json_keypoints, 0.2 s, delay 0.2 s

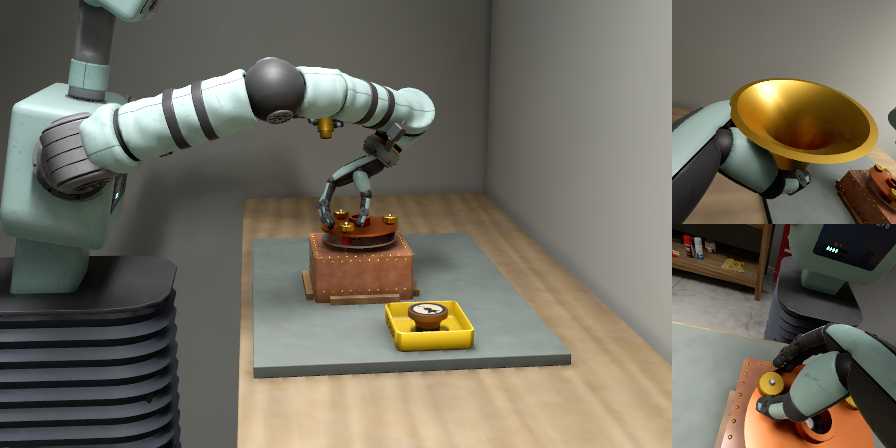R 494 -160 984, -8 -45 -89, -93 35 -10, 36, tips 13 17 105, 20 62 105, 6 68 106. L 497 304 1078, 0 -95 -31, -100 0 0, 27, tips 13 -19 104, 20 -58 105, 5 -60 105. Base. Camera 349 -1661 1363, 8 97 -25, 100 -9 -1
{"right": {"points": [503.1, -106.3, 1090.7, 520.0, -170.0, 986.6, 468.0, -150.6, 981.2], "thumb": [12.6, 16.6, 104.8], "index": [20.0, 62.0, 105.2], "middle": [5.7, 68.0, 105.6]}, "left": {"points": [496.9, 418.5, 1115.4, 473.6, 304.3, 1078.4, 520.9, 304.3, 1078.6], "thumb": [13.5, -19.1, 103.9], "index": [20.0, -58.1, 105.4], "middle": [5.5, -59.7, 105.0]}, "base": [0.0, 0.0, 0.000]}

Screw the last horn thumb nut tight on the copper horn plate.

{"right": {"points": [503.7, -107.5, 1085.3, 514.5, -170.2, 981.4, 474.6, -155.0, 976.9], "thumb": [12.6, 21.5, 104.8], "index": [20.0, 53.1, 105.2], "middle": [5.1, 60.6, 105.3]}, "left": {"points": [497.8, 417.8, 1115.7, 481.9, 303.6, 1078.6, 514.2, 303.7, 1078.6], "thumb": [14.8, -32.0, 100.6], "index": [19.3, -52.0, 104.1], "middle": [5.2, -53.0, 103.0]}, "base": [0.0, -0.1, 0.000]}
